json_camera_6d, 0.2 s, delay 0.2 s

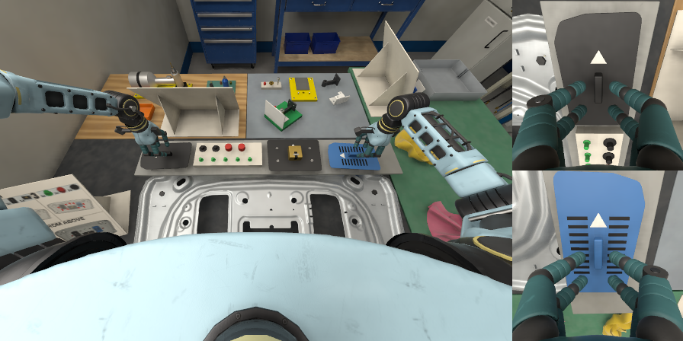R 419 -81 671, 1 43 90, 1 -90 43, 29, tips 19 -23 131, 19 22 131, -19 22 131, -19 -22 131. L -375 -85 670, 0 43 90, 0 -90 43, 29, tips 19 22 131, 19 -23 131, -19 -23 131, -19 23 131. Base. Head 0 64. Camera 634, 0 -43 -90
{"right": {"position": [0.419, -0.081, 0.671], "rotation": [-1.000, -0.008, 0.012, 0.012, -0.901, 0.434], "gripper": 0.029, "thumb": [0.019, -0.023, 0.131], "index": [0.019, 0.022, 0.131], "middle": [-0.019, 0.022, 0.131], "ring": [-0.019, -0.022, 0.131]}, "left": {"position": [-0.375, -0.085, 0.670], "rotation": [-1.000, 0.001, 0.001, -0.001, -0.901, 0.435], "gripper": 0.029, "thumb": [0.019, 0.022, 0.131], "index": [0.019, -0.023, 0.131], "middle": [-0.019, -0.023, 0.131], "ring": [-0.019, 0.023, 0.131]}, "base": [0.000, 0.000, 0.000], "head": [0.001, 1.120]}

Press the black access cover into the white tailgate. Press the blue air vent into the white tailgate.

{"right": {"position": [0.404, -0.079, 0.670], "rotation": [-1.000, -0.022, 0.008, 0.023, -0.901, 0.434], "gripper": 0.029, "thumb": [0.019, -0.022, 0.131], "index": [0.019, 0.023, 0.131], "middle": [-0.019, 0.023, 0.131], "ring": [-0.019, -0.023, 0.131]}, "left": {"position": [-0.375, -0.085, 0.671], "rotation": [-1.000, 0.001, 0.001, -0.001, -0.901, 0.435], "gripper": 0.029, "thumb": [0.019, 0.022, 0.131], "index": [0.019, -0.022, 0.132], "middle": [-0.019, -0.022, 0.132], "ring": [-0.019, 0.022, 0.132]}, "base": [0.000, 0.000, 0.000], "head": [0.002, 1.120]}
